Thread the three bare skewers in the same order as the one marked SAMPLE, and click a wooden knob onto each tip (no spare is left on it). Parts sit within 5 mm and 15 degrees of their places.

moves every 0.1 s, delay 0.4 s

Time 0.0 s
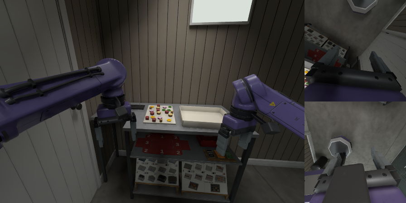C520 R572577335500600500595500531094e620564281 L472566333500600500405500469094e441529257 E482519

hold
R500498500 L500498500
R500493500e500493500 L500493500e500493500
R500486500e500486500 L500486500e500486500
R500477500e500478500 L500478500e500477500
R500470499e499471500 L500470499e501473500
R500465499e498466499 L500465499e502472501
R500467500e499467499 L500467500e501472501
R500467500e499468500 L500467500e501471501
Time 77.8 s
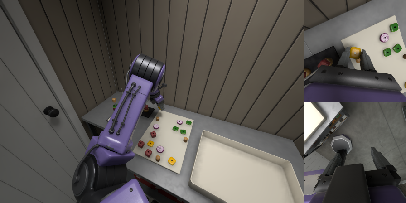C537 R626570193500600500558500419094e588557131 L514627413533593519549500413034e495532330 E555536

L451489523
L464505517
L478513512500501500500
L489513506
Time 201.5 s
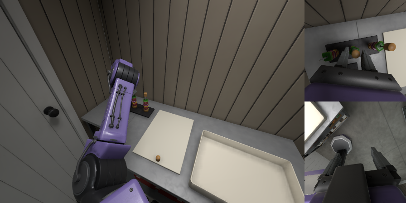C537 R626570193500600500558500419094e588557131 L465615437527593526569500428038e476546345 E555536

L509470477501504500500e515473481
L518484458501512499500e521464472
L525500440502521498500e521460466
L531513428502529497500e518461463
L534520422502533496496e513465463
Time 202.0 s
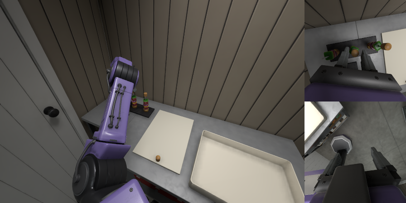C537 R626570193500600500558500419094e589557131 L466608435527592526569500427038e478541342 E555536

L534523420502535495500e508470466
L534523420501536495500e504475469
L533523422501537494500e502479473
L533522423500537494500e501483477
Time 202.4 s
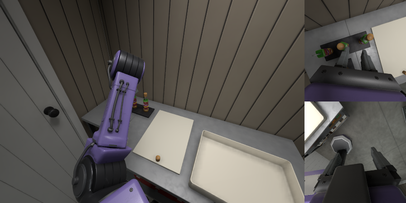C537 R626570193500600500558500419094e588557131 L474609416535591521550501413035e484530332 E555536

L532521423499537494500e501486480
L531521423499537494500e502489482
L530522423498537494500
L530522422498538494500
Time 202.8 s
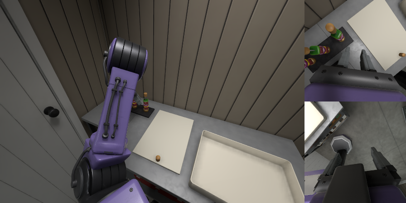C537 R626570193500600500558500419094e588557131 L483615396545589510519501402034e485522323 E555536

L531522420497538495500e508495486
L531522419497537495500e512496485
L532523417497537495500e516497485
L531523417497535495500e517498486
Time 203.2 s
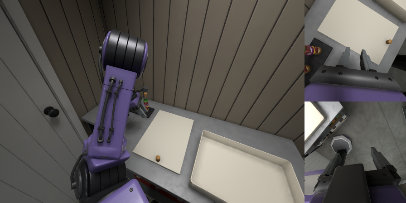C537 R626570193500600500558500419094e588557131 L492621373550586491482501402034e486519317 E555536

L528522425497528496500
L522521438497520498500
L516522455498512499500
L511524469
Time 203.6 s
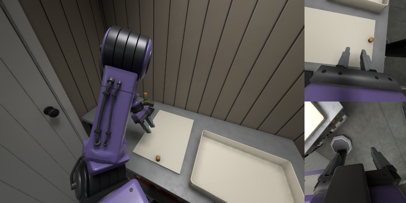C537 R626570193500600500558500419094e588557131 L502628349547583471447501416034e490518312 E555536

L506526483
L503526491e507513519
L501520497
L500512499
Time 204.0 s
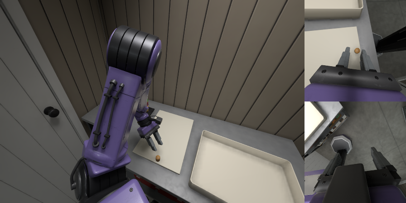C537 R626570193500600500558500419094e588557131 L509635331541581459430500429034e493518311 E555536

hold
hold
hold
hold
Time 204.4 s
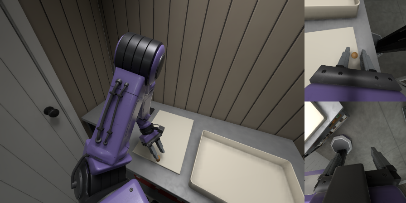C537 R626570193500600500558500419094e588557131 L510642327541581458429500430034e495522315 E555536

L499508500
L499515500
L499521500
L500522500500500500497
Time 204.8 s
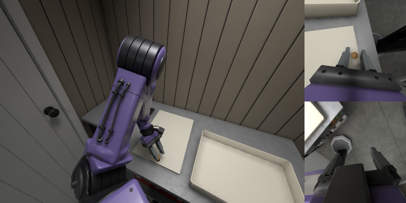C537 R626570193500600500558500419094e589557131 L510643327541581458429500430034e495522316 E555536

L500519500
L500514500
hold
L499503500500500500497
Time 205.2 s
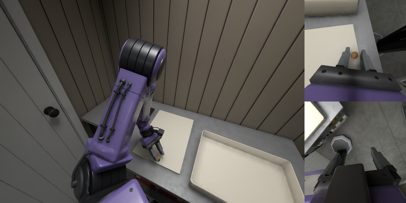C537 R626570193500600500558500419094e588557131 L510647327541581458429500430034e496525321 E555536

hold
L500500500500500500497
hold
L500500500500500500497
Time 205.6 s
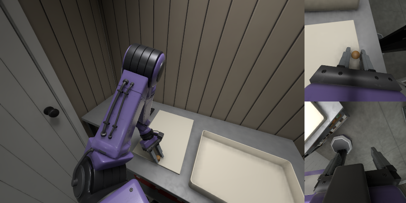C537 R626570193500600500558500419094e588557131 L510651327541581458429500430028e496527324 E555536

hold
L500500500500500500497
hold
hold
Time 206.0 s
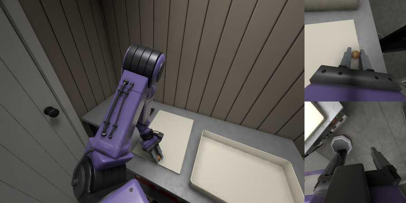C537 R626570193500600500558500419094e588557131 L510651327541581458429500430023e496527324 E555536

hold
L500488500500500500490e501492489
L499475502500499500490e499484478
L494460511500496500490e493476470
L487453523500491500500e486475470
L477454542500483500500e479481482
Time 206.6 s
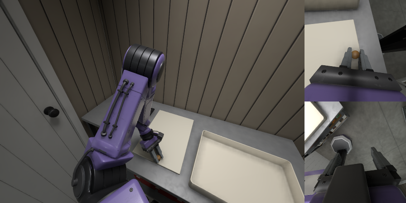C537 R626570193500600500558500419094e588557131 L510650327541581458429500430023e496527323 E555536

L467459560500477500500e474489496
L461465572499472500500e471495507
L457468578499469500500e470499513
L456469579500467500500e471501514
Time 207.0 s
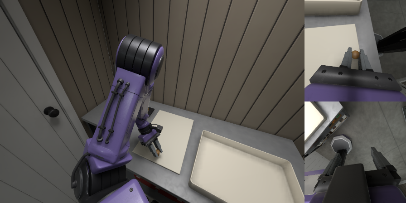C537 R626570193500600500558500419094e588557131 L507638333544581462434500425023e493520315 E555536

L456469580500466500500e480505516
L456469580501465500500e486508517
L456469580501464500500e487509517
L456469581501464500500e484509517
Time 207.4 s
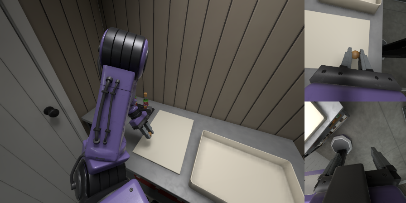C537 R626570193500600500558500419094e589557131 L493627357555581478463500407023e484519317 E555536

L456469581500464500500e481509517
L455469580500464500500e480511518
L455471580501463500500e481513519
L455473581501463500500e482517522
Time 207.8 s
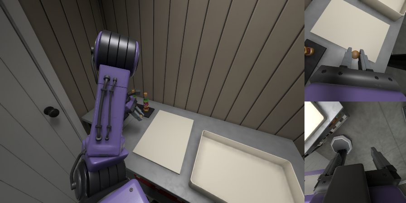C537 R626570193500600500558500419094e588557131 L480617381559581499499500400023e479521322 E555536

L454477583501464500500e483521525
L453481584501465500500e482528530
L453486584501466500500e481534533
L453492583501468500500
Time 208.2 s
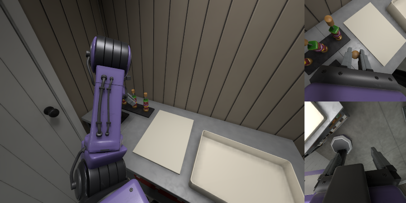C537 R626570193500600500558500419094e589557131 L468609402556581518531499405023e473524328 E555536

L455497580501470500500
L461502569501476500500
L468506555502482500500
L478511539502489500500
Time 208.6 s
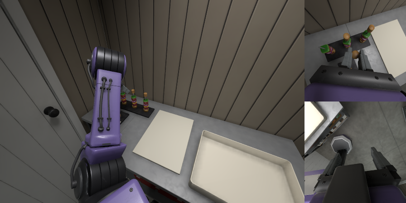C537 R626570193500600500558500419094e588557131 L454604427546581535562499422023e467534337 E555536

L485514525
L492512514
hold
L498503503
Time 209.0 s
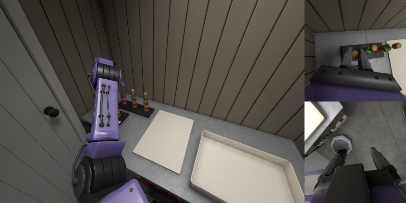C537 R626570193500600500558500419094e589557131 L444606445537581545577499437023e459548345 E555536

hold
hold
hold
L500503500
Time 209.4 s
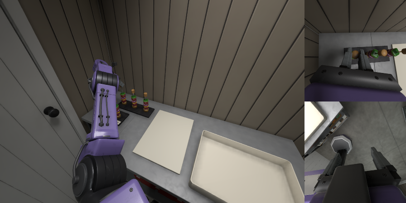C537 R626570193500600500558500419094e589557131 L441609449536581546579500438023e456554347 E555536

L501506500
L501509500
L501511500
L500512500
L500513500
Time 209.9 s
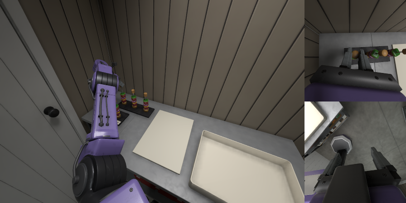C537 R626570193500600500558500419094e589557131 L441609449536581546579500438023e456554348 E555536

L499513501
L499512501
L499512502
L499511503
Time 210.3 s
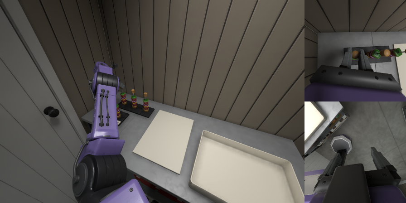C537 R626570193500600500558500419094e588557131 L442613449536581546579500438023e456555348 E555536

L499512503
hold
hold
hold
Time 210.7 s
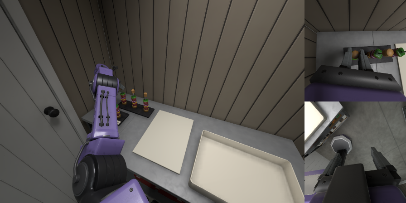C536 R626570193500600500558500419094e588557132 L441615450537580547579500438023e455557350 E555536

L499504502
L499499501
L499498500
L499497500
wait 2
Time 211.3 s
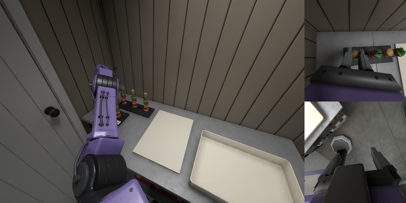C536 R626570193500600500558500419094e588557132 L441615450537580547579500438023e455557349 E555536

hold
L500498500500500500511
L500499500500500500515
hold
L500501500
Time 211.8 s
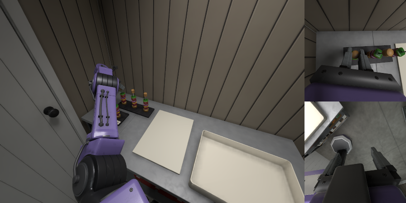C537 R626570193500600500558500419094e588557131 L441615449537581546579500438023e456555348 E555536

hold
hold
hold
hold
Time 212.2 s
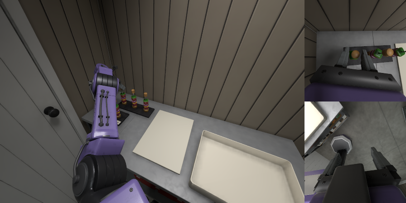C537 R626570193500600500558500419094e589557131 L442615449537581546579500438038e456556348 E555536

L500490500
L499479499
L497464498
L492456493500500501540
L480457483500500501540
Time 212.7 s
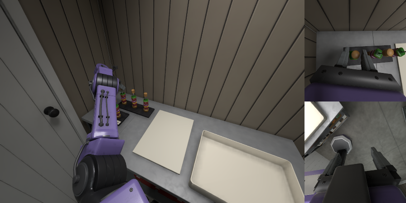C537 R626570193500600500558500419094e589557131 L442615449537581546579500438038e456556348 E555536

L466465472500500500539e493472484
L455473463
L449479459
L454483463
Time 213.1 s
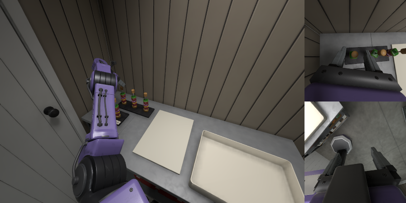C537 R626570193500600500558500419094e588557131 L440603448536581546579500438078e455551346 E555536

L463488470e491486487
L478492480
hold
L496499496
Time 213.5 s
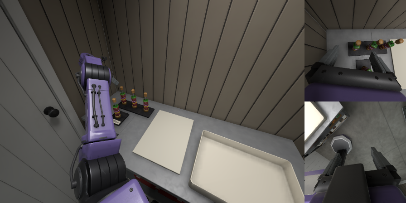C537 R626570193500600500558500419094e589557131 L425595435537581546579500438094e451542341 E555536

hold
hold
hold
L500500500
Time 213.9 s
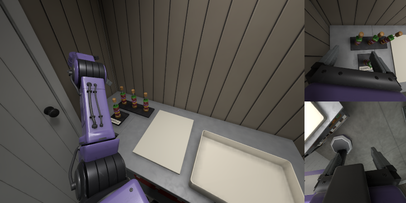C537 R626570193500600500558500419094e588557131 L420593431537581546579500438094e450540339 E555536

hold
hold
hold
hold
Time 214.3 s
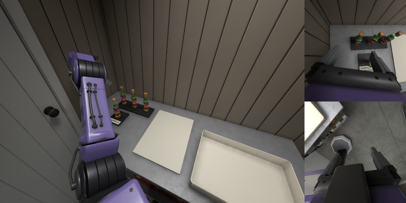C537 R626570193500600500558500419094e589557131 L420594431537581546579500438094e450540339 E555536

hold
hold
hold
hold
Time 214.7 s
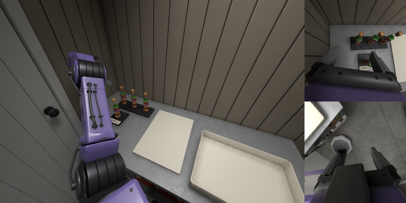C537 R626570193500600500558500419094e589557131 L420594431537581546579500438094e450540339 E555536

hold
hold
hold
hold
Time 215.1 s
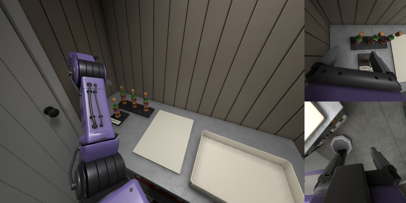C537 R626570193500600500558500419094e589557131 L420594431537581546579500438094e450540339 E555536

done
